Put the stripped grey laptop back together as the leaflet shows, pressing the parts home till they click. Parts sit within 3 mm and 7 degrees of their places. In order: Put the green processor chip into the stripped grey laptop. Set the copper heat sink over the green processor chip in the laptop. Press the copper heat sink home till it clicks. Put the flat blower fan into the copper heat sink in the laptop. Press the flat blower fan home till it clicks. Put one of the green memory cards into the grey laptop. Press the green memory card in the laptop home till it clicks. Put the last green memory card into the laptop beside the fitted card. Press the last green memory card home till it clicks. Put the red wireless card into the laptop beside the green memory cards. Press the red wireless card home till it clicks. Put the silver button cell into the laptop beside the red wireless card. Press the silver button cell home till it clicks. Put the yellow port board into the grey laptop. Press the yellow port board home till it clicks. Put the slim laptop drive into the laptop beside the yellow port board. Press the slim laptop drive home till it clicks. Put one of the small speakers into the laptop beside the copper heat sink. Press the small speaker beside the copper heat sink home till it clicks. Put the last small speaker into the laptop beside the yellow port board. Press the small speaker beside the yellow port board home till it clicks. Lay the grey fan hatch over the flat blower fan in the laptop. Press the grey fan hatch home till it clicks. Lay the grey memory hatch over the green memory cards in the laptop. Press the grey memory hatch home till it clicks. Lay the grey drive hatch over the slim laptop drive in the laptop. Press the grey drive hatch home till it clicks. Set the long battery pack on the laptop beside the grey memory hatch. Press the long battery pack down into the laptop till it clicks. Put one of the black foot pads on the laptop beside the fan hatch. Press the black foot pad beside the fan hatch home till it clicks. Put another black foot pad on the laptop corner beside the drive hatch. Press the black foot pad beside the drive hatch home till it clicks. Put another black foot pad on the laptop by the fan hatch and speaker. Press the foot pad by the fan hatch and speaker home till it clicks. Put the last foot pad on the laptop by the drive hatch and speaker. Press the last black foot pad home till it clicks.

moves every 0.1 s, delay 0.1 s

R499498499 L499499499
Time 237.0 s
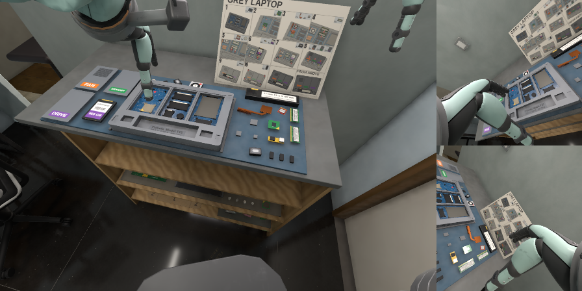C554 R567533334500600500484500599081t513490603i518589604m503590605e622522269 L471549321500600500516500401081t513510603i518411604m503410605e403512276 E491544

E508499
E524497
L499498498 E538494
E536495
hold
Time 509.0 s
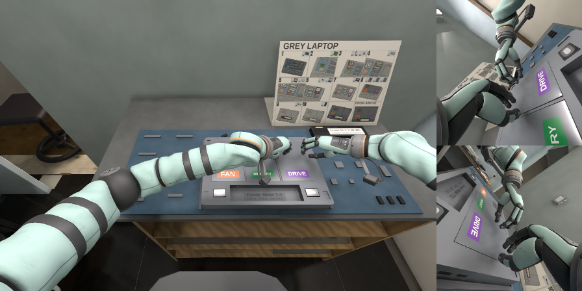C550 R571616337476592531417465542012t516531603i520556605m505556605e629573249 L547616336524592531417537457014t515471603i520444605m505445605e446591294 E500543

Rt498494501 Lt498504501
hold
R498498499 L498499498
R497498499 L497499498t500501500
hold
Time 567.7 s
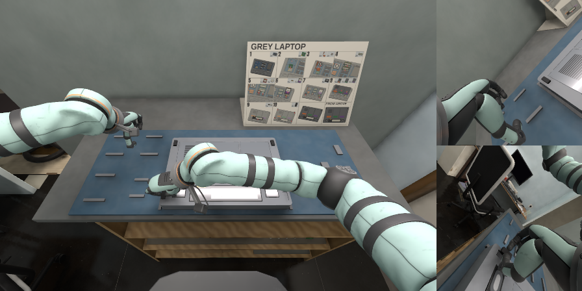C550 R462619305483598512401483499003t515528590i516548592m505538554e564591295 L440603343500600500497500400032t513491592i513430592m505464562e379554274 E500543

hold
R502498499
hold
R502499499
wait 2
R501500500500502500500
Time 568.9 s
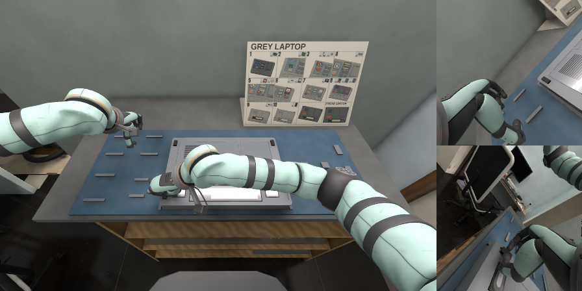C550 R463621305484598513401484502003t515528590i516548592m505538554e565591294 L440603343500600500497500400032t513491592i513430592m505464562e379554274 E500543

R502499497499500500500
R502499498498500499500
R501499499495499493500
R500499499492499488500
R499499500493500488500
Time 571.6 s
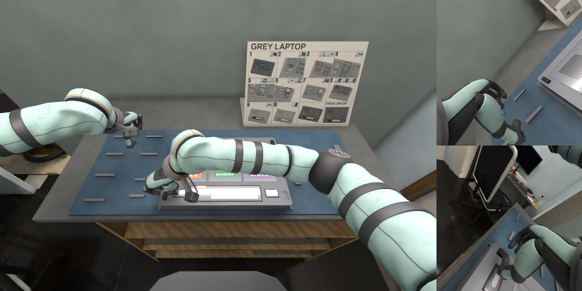C550 R463619305500600500400500502010t514524590i515555592m505537562e559583299 L440603343500600500497500400032t513491592i513430592m505464562e379554274 E500543

R490499499500500505500
R493501498500500504500
R498503498
R501506499
R501508499
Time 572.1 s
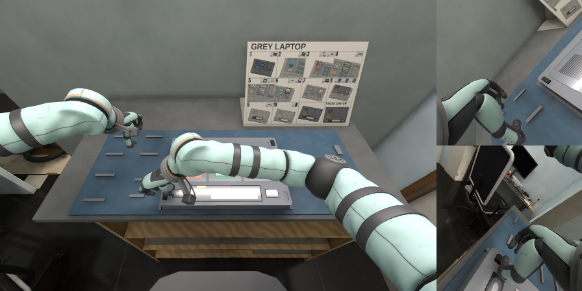C550 R460620305494600500400494502010t514524590i515555592m505537562e558585298 L440603343500600500497500400032t513491592i513430592m505464562e379554274 E500543

R501510499
R500512500t501499503
R499511500
Rt501497506
R498503500
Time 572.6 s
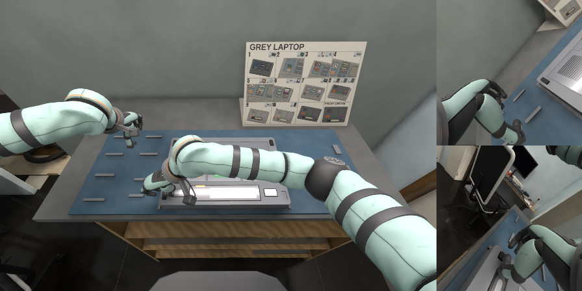C550 R459622306494600500400494502007t514526586i515555592m505537562e556586298 L439603343499600500497500400032t513491592i513430592m505464562e378555275 E500543

R498496499t501496507
R499488499t501496506
R500481499t501497504
R502485498t500500499
R502493498t500502498
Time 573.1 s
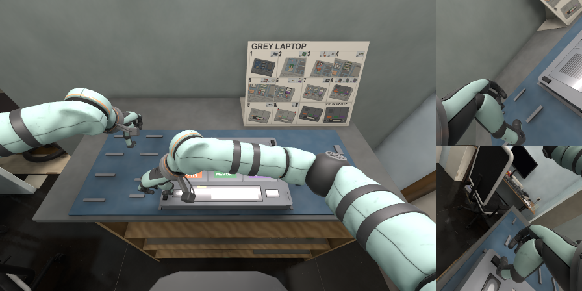C550 R460617305495600500400495502012t515522593i515555592m505537562e558583299 L440603343500600500497500400032t513491592i513430592m505464562e380554274 E500543

Rt499502497
hold
hold
hold
R505496498t500498500i500502500
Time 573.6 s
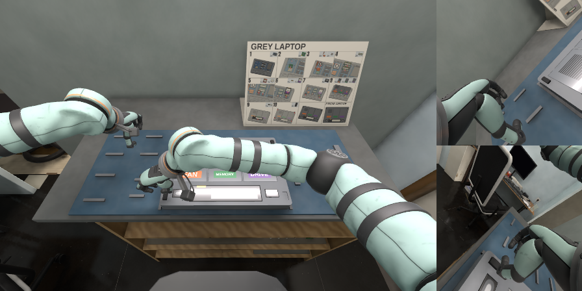C550 R459616305494600500400494502010t514524590i515555592m505537562e557583299 L440603343500600500497500400032t513491592i513430592m505464562e379554274 E500543

R510493498
R519492499
R529493499500499499500e525500499
R540494499
R549495499
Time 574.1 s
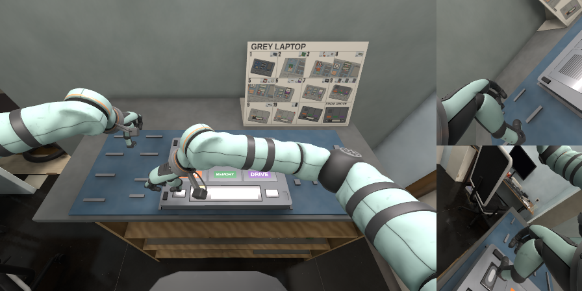C550 R467613305494600500400494501012t514522590i515557592m505537562e565582299 L440603343500600500497500400032t513491592i513430592m505464562e379554274 E500543

R553497499
R554499499499500499500
R553499499
R552500499e545495478
R553501499500499499500e544495474
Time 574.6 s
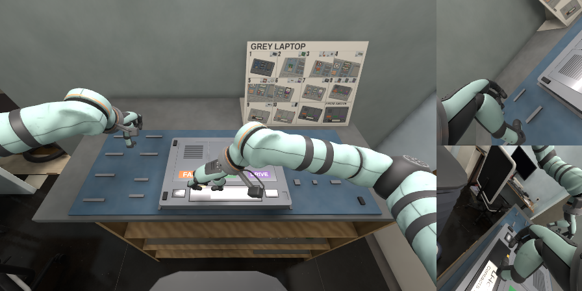C550 R495612305495600500400495501012t514522590i515557592m505537562e592580293 L440603343500600500497500400032t513491592i513430592m505464562e379554274 E500543

R553501499500499498500e542491473
R553501499
R553501500
R552502500
R552503499
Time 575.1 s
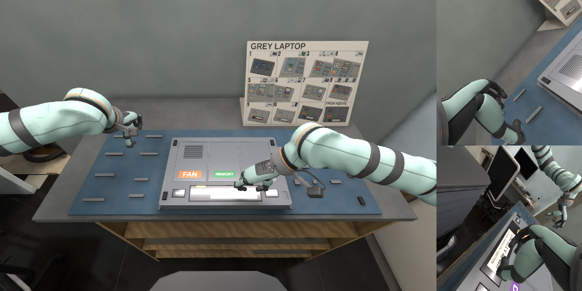C550 R524613305496600500400496501012t514522590i515557592m505537562e615574276 L439603343500600500497500400032t513491592i513430592m505464562e379554274 E500543

R553503499
R552503499500500498500
R552504500
R552504500
R552504499
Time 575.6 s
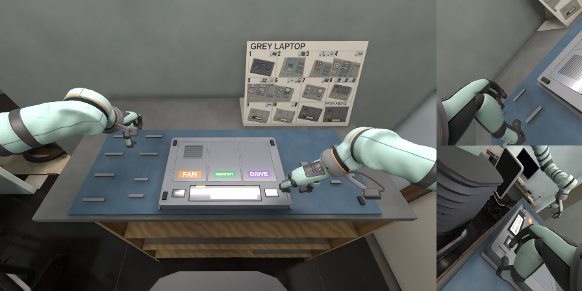C550 R553615305497600500400497501012t514522590i515557592m505537562e629563257 L439603343500600500497500400032t513491592i513430592m505464562e379554274 E500543

R551504499499499499500
R551505499
R551506500500500498500
R551507500
R549508499
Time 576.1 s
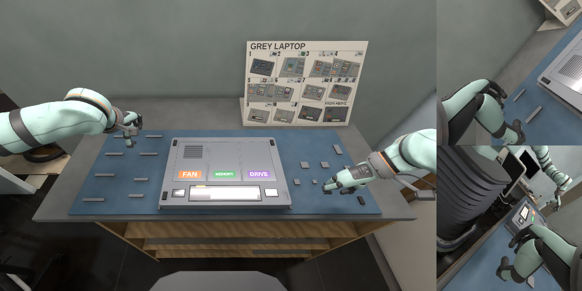C550 R582619305498600500400498500012t514522590i515557592m505537562e634554244 L439603343500600500497500400032t513491592i513430592m505464562e379554274 E500543

R542509498
R532508499
R520507499
R510507499
R503505499
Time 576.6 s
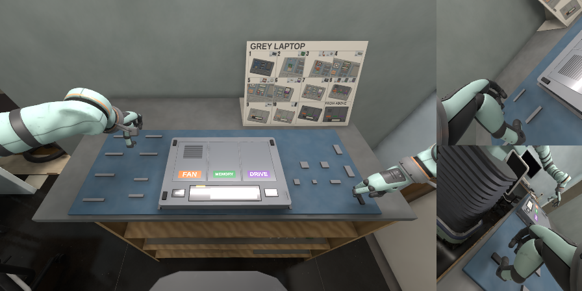C550 R602624305498600500400498500012t514522590i515557592m505537562e634554241 L439603343500600500497500400032t513491592i513430592m505464562e379554274 E500543

R500502499500500499500
R499500499
hold
hold
hold
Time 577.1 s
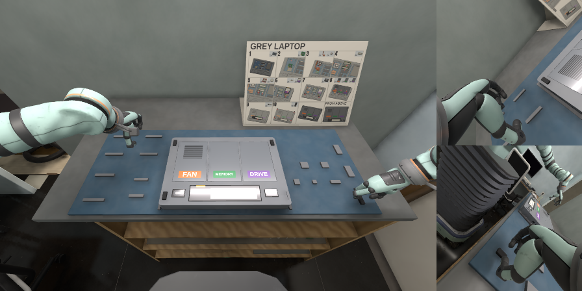C550 R604626305499600500400499500012t514522590i515557592m505537562e634555241 L439603343500600500497500400032t513491592i513430592m505464562e379554274 E500543

hold
R498498499
hold
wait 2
R499502498
R498505498
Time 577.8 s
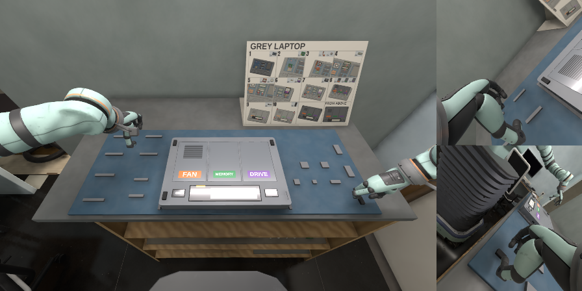C550 R603626305499600500400499500012t514522590i515557592m505537562e634555241 L439603343500600500497500400032t513491592i513430592m505464562e379554274 E500543

R499506499
R499505499501500499500
R499504499
R499502499
hold
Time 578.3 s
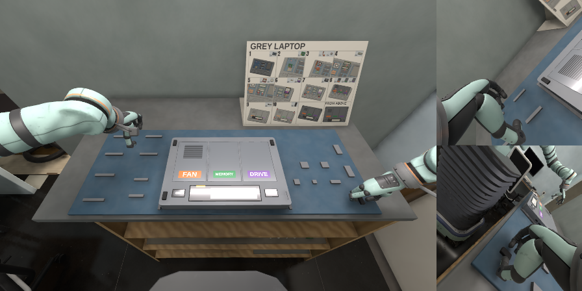C550 R603629305500600500400500500012t514522590i515557592m505537562e634557241 L439603343500600500497500400032t513491592i513430592m505464562e379554274 E500543

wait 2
Rt500505500i500495500
hold
Ri500495500
Ri500495500
Ri500495500
